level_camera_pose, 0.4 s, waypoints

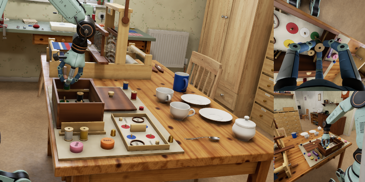R -246 412 1270, -27 95 15, -19 -20 96, 24, tips 0 -20 146, 17 10 146, -18 10 146. Base. Camera 524, 4 31 95, 99 -12 0
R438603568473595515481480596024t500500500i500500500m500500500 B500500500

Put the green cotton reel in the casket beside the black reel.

R437609568472595515481479596010t500510496i489494495m511493494
